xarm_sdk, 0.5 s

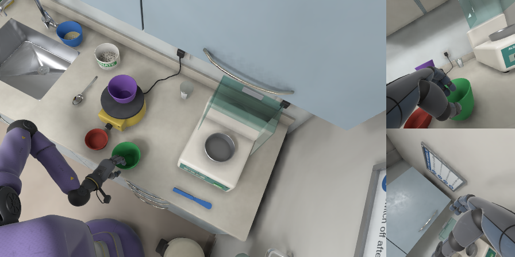R 426 -119 640, 10 99 5, 99 -10 2, 83, tips 17 -11 104, 26 92 107, 7 92 107. L 335 354 108, 45 12 -89, -52 -77 -37, 25, tips 17 -20 105, 26 -60 107, 7 -60 107. Camera 416 71 1190, 22 31 -92, 94 -32 12
right.set_servo_cartesian([426.5, -119.2, 639.8, 26.3, -86.9, -122.3])
right.set_gripper_position(850)
right.move_thumb(16.7, -10.8, 104.2)
right.move_index(26.3, 91.7, 106.6)
right.move_middle(7.2, 91.7, 106.6)
left.set_servo_cartesian([334.5, 354.1, 107.8, -157.6, -16.4, -40.7])
left.set_gripper_position(255)
left.move_thumb(17.1, -20.0, 105.4)
left.move_index(26.3, -60.3, 106.6)
left.move_middle(7.2, -60.3, 106.6)

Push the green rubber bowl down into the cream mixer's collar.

right.set_servo_cartesian([426.2, -119.0, 640.1, 26.5, -86.9, -122.4])
left.set_servo_cartesian([338.6, 359.5, 67.4, -157.6, -16.4, -40.7])
left.set_gripper_position(108)
left.move_thumb(17.2, -26.3, 105.5)
left.move_index(26.3, -51.1, 106.6)
left.move_middle(7.2, -51.1, 106.6)
